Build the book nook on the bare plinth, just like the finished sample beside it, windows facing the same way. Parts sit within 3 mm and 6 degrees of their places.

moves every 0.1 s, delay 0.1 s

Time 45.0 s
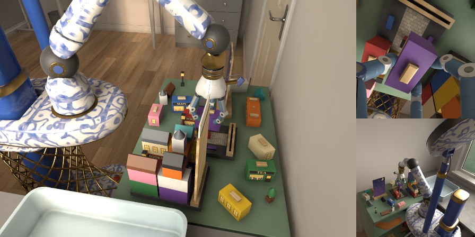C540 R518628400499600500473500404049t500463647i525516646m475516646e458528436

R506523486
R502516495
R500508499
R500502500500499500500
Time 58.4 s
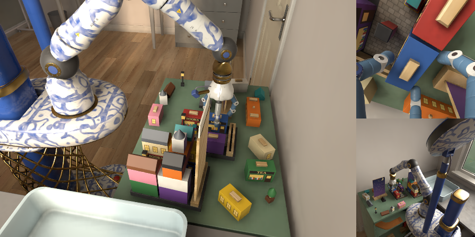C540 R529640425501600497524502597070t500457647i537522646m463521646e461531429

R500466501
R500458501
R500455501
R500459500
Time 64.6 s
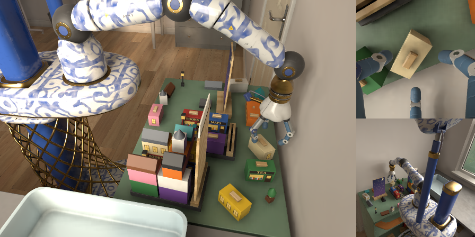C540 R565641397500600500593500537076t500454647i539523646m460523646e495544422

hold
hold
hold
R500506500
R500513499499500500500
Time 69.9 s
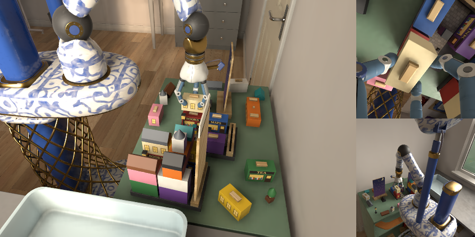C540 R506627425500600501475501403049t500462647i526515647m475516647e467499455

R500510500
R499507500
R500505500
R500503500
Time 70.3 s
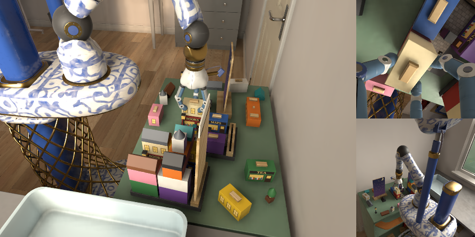C540 R506630425500600501474501403049t500462647i526515647m475516647e470501454

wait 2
Rt500501500i501500500m498500500
Rt500501500i499500500m500500501
Rt500499500i501500500m499500500
Rt500499500i502500500m499500500
Rt500498500i503501500m498501500
Rt500498500i503501500m497501500
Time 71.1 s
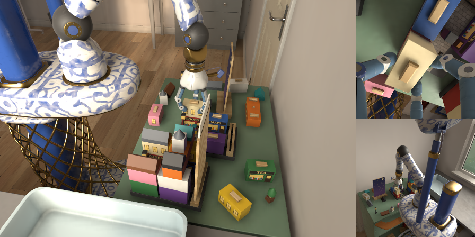C540 R506631425500600501474501403054t500459647i528517647m474517647e470501454

Rt500492500i511505500m488505500
Rt500491500i512506500m487506500
Rt500495500
Rt500500499
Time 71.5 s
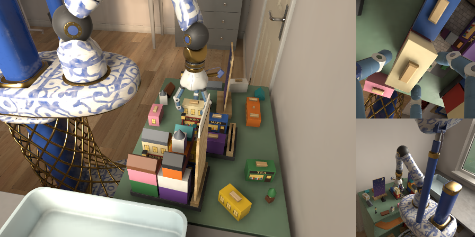C540 R506631425500600501474501403075t500452647i538522647m462522647e470501454

hold
hold
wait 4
R500494500t500506500i495497500m505497500
R501488499501501500500t500511500i490494500m510494500
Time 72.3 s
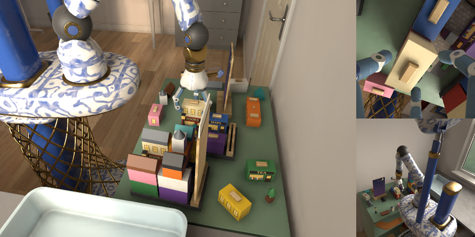C540 R506629425500600501474501403071t500456646i538522647m463522647e470501454

R504482494501504499500t500512500i490494500m510493500
R509479486501507499500t500512500i489494500m511493500
R518480474501513498500t500497500i490494500m510494500
R525485463501519497500t500504499i494496498m507496498e511508492
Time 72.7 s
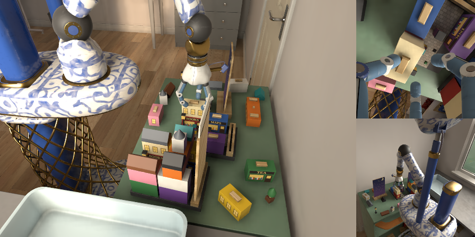C540 R510622419502600503464503407046t500467647i526515647m474515647e467499452

R529491457501523497500t500503500i499499500m502499500e518514489
R531496457500524496500t500510500i498499500m502499500
R531500456500524496500t500502500i495497499m506497499
R531502456500524495500t500509497i484491494m516491494
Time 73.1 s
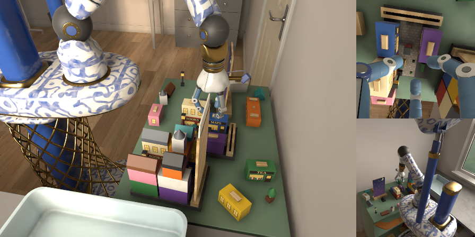C540 R523619400507600502434506425036t500472646i522513646m478512646e476506447

R531505455499524495500t500503500i499500500m500500501
R531507456498524495500t500506499i496498499m504498499
R531509456498524495500t500499502i507504503m492504503
R531510456498523495500
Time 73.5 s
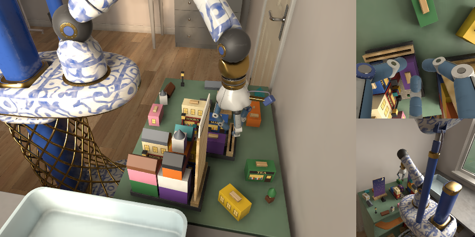C540 R536622381513599497413510452025t500477645i517510645m484510645e485517438

R531512456498523495500
R530515457497523496500
R530518459497523496500m499501500
R529521461497522496500
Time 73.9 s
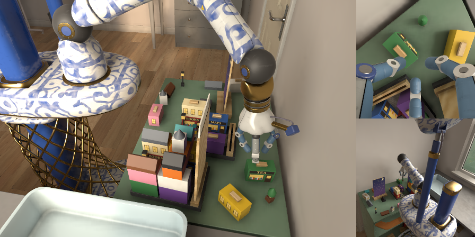C540 R548628362515598489402513483033t500475647i521512646m478512647e493534429

R524523466497518496500
R518524475497514497500
R511520485498508497500
R505515493499504498500
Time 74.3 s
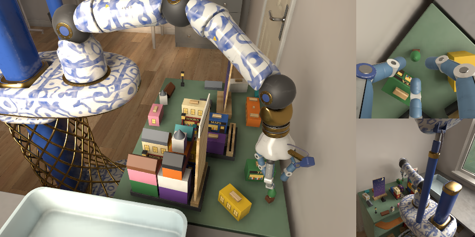C540 R556638351516597483401517504034t500475647i521512646m478513647e495550420

R502508498
hold
hold
hold
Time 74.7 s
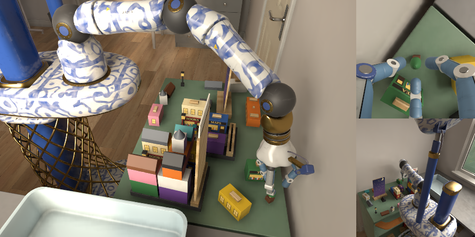C540 R556639350516597482402517505034t500475647i521512646m478513647e495551419

R501507502
R501515503499501500500
R501521502
R500522501
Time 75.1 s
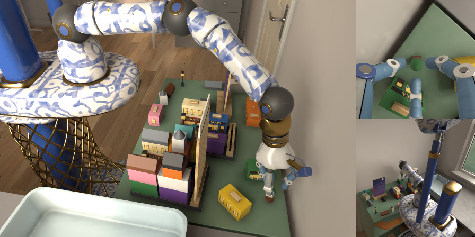C540 R557645351516597481402517505034t500475647i521512646m478513647e496554419

R500517500
R500510500
hold
hold
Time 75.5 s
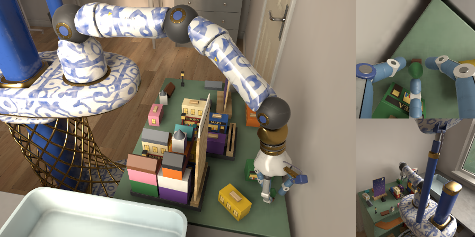C540 R557650351516597481402517505034t500475647i521512646m478513647e496558418

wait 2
Rt500508500i495497501m505497500
hold
Rm506497500
Ri495497500m504498500
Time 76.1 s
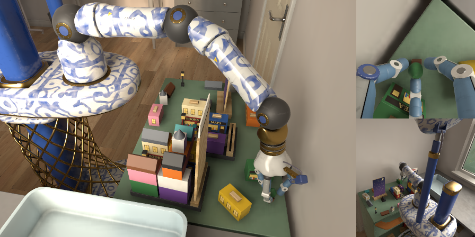C540 R557650351516597481402517505022t500482647i517510647m483510647e496558419

Ri496498499
Ri496497499
Rt500500499i494497497m503498498
Rt500501499i492496497m505497498
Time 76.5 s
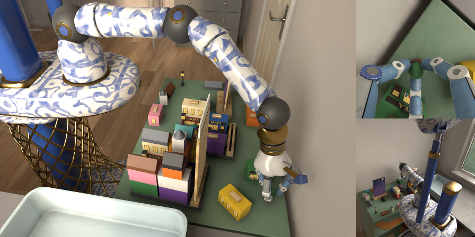C540 R557650351516597481402517505020t500482647i515508647m484509647e496558419

Ri491496496m506497498
Rt500502499i490496496m507498498
Rt500503499m509499497
hold
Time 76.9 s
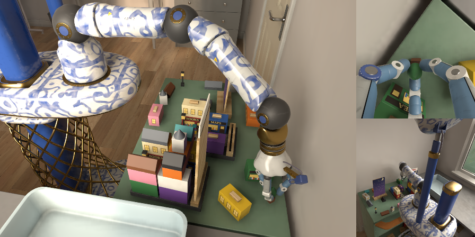C540 R557650351516597481402517505018t500482647i513507647m483508647e496558419

R500499500
R500494500
R499486502500499500500
R497474509500494500500e501478513
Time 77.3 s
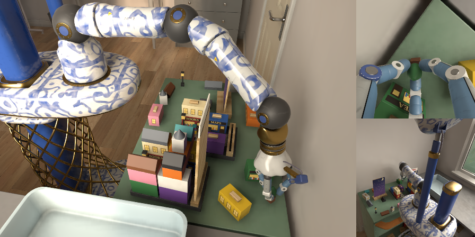C540 R557648351516597481402517505018t500482647i513507647m484509647e496555419

R494466518500487500500
R489463528500478500500
R484466536501470500500
R479471541501465501500
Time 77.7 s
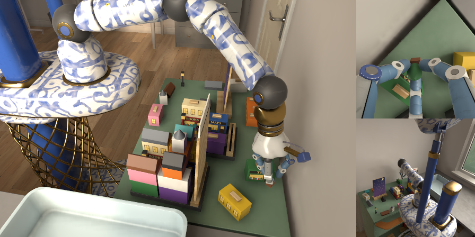C540 R553633362522597487405518475018t500482647i513507647m484509647e494536428

R476476542500462501500
R473480541500461501500
R471484539501461501500
R470487536501461501500
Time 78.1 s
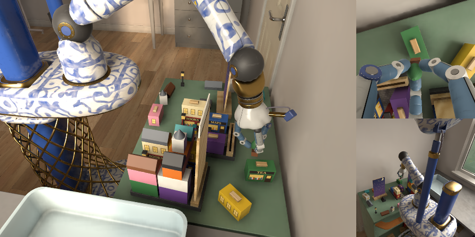C540 R544625378525597498427517434018t500482647i513507647m484509647e484516432

R468490534501461501500
R466493533500461501500
R465496532500460501500e481480499
R463499529501460501500e483484498
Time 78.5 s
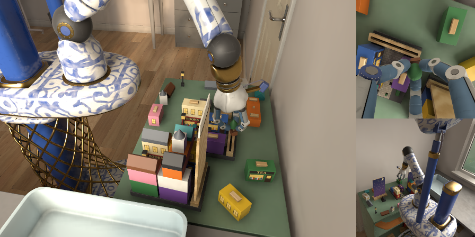C540 R528621395521597512481516403018t500482647i513507647m484509647e474505431

R461502527501461501500
R460505525501461501500
R458510523501461501500
R457518521500462501500
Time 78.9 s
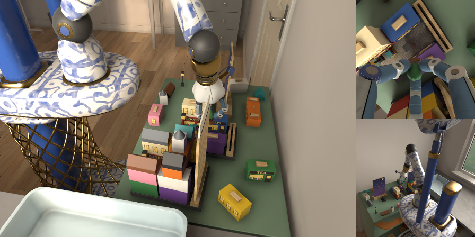C540 R511623406510597522537517408018t500482647i513507647m484509647e468499429

R459525517500465500500
R468530512501473501500
R479531507501483501500
R489525503500491501500
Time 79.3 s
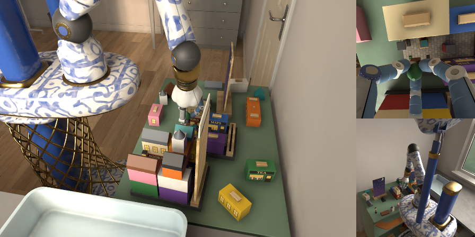C540 R498633412501597524568517429018t500482647i513507647m484509647e470502424

R495516501
R498508501
hold
hold
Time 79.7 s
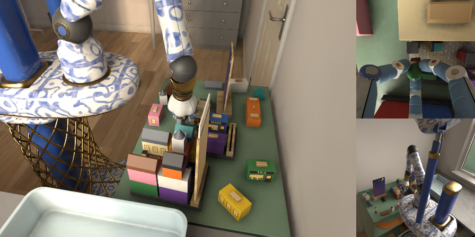C540 R496640412500597524571517432018t500482647i513507647m484509647e472505422

hold
hold
R501500500497503501500
R501501500494507502500
R501501501493509503500
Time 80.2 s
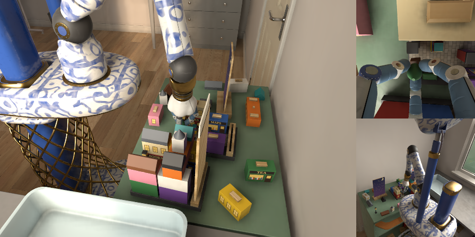C540 R496640412499598521569516429018t500482647i513507647m484509647e473505425

R501502500493508503500
R501505500495505502500
R500507500
R500508500
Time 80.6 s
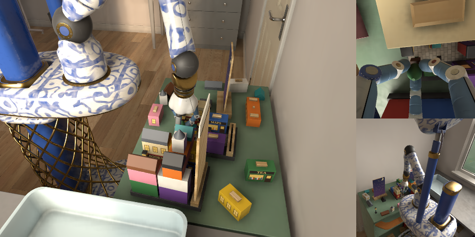C540 R497641412498599514561512422018t500482647i513507647m484509647e475506429

R500508500
R500507500
R500506500
hold
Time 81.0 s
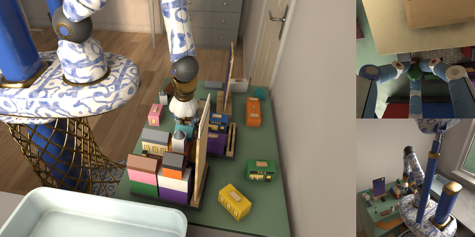C540 R497645412498599514561512422018t500482647i513507647m484509647e477508428

hold
hold
Rt500501500i500501500m501500500
Rt500500499i499500500m501500500
Rt500499500i501500500m499500500
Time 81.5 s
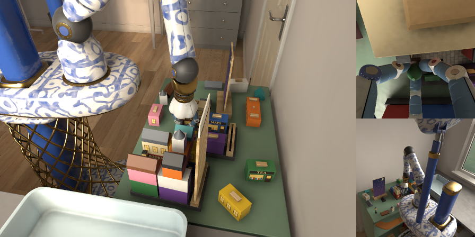C540 R497645412498599514561512422020t500482646i514507647m483510648e477508428

Rt500498500i501500500m499501500
Rt500498500i502501499m498501499
Rt500497500i502502500m498502500
Rt500497500i505504500m497502500
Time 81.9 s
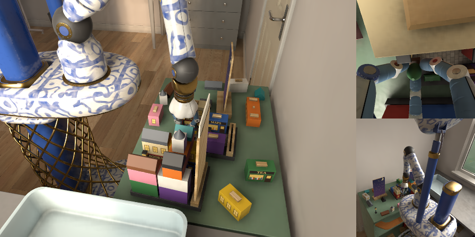C540 R497645412498599514561512422024t500479647i516508647m482510647e477508428

Rm498501500
hold
Rm500500499
hold
hold
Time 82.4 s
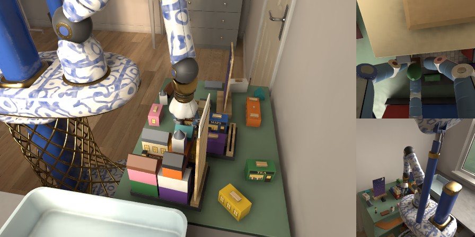C540 R497645412498599514561512422030t500477647i520511647m480511647e477508428

R500494500t500495500i504503500m495503500
R500487500t500489500i509506500m491505500
R500475502500499500500t500485500i513508500m487508500
R500465504500497500500t500483500i515509500m485509500
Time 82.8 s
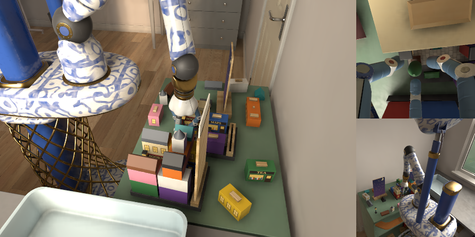C540 R497637413498599514562512423054t500464647i530517647m470517647e473504430

R501459513499491500500t500487500i512507500m488507500
R503458523499485500500
R506463534499478500500m496502500
R508470542498471500500
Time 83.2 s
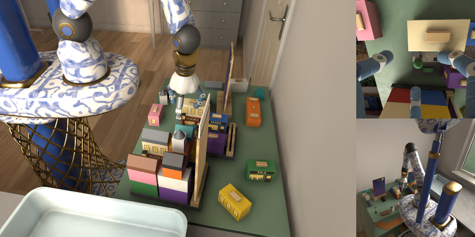C540 R498621424495599511580510441075t500454647i539523647m461523647e461494441

R511480547498466500500
R513488551499464499500e492497524
R514496552499464499500
R516501551499463498500
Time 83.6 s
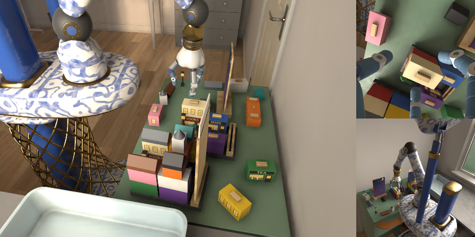C540 R504617445492600504599508489075t500454647i539523647m460523647e457492451

R517505551499463498500
R518508550500463498500
R519511549500464498500
R521513547501465498500
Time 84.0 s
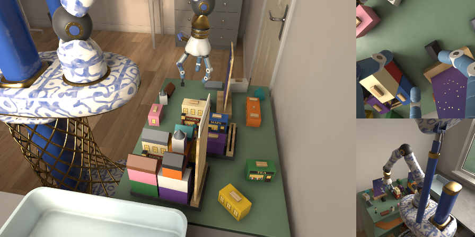C540 R512620463493600500593506536076t500454647i539523647m460523647e462496459

R522516546501465497500
R522518545501465497500
R523520544501466498500
R524523541502467498500
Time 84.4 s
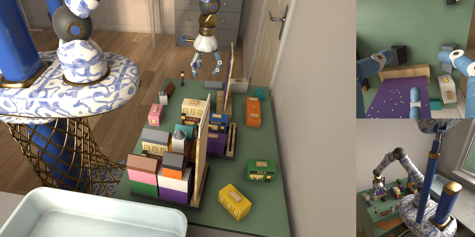C540 R523629485497600498558504581076t500454647i539523647m460523647e471506467

R525526539502468498500
R524528536502471498500
R521528529502476498500
R517526521502482498500
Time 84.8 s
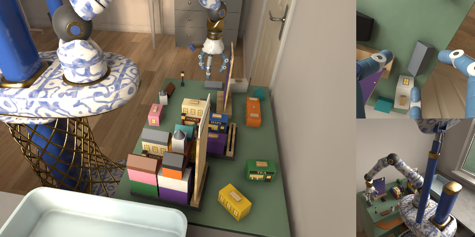C540 R532639498499600498525502597076t500454647i539523647m460523647e480520472

R510520511501489498500
R505514504501495499500
R502507500
hold
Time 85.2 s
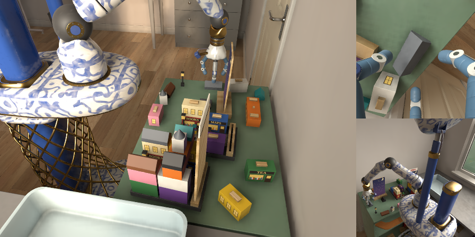C540 R535646501500600499514501599076t500454647i539523647m460523647e484526473

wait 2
R500500500
R500501500
R499508500
R499515500
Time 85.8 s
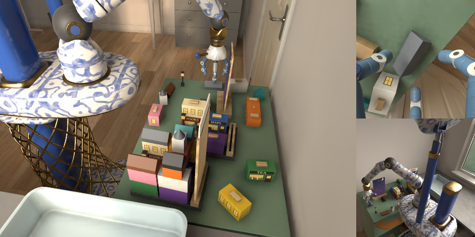C540 R535646501500600500514500599076t500454647i539523647m460523647e484527474

R500521500
R500523500
R500518500
R500509500
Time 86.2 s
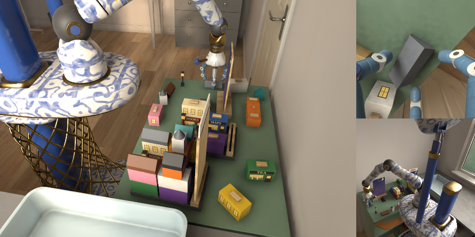C540 R535656501500600500514500599076t500454647i539523647m460523647e486533475

R500503500
hold
hold
hold
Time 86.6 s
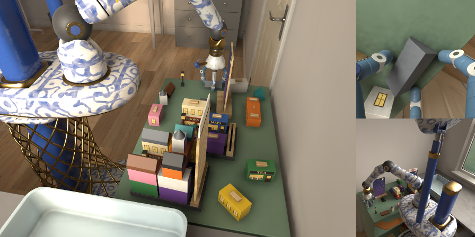C540 R535657501500600500514500599075t500454647i539523647m460523647e487534475

Rt500510500i492495500m508496500
hold
Ri492495500m508495500
Ri493496500m507496500
Rt500503500i493496500m507496500
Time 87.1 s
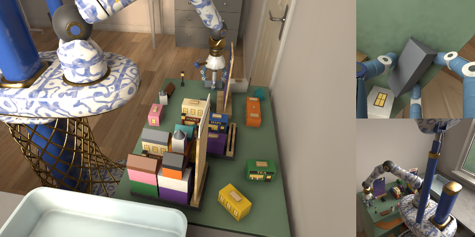C540 R535656501500600500514500599056t500462647i530518647m470518647e486534475

Rt500504499i491495499m507495500
Rt500506499i491494498m507494499
Rt500508498i493493497m507493498
Rt500509497i497494497m505493497
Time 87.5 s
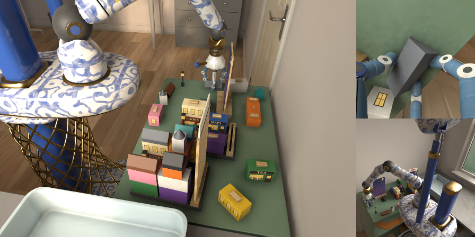C540 R535656501500600500514500599049t500462647i524516647m474516647e486534475

Rt500511496i501494498m502493497
hold
hold
R500494499
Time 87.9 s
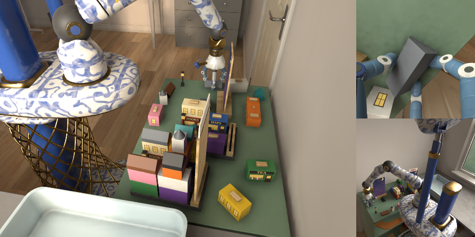C540 R535656501500600500514500599049t500463646i525516646m475516646e486534475

R499487498
R495477491
R491469482e488468490
R486465472500501500500
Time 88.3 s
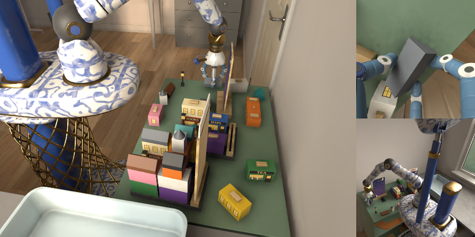C540 R533648497501600500514500599049t500463646i525516646m475516646e483525472

R483466465500502500500
R482470460
R482472457499502501500
R482474456499502501500
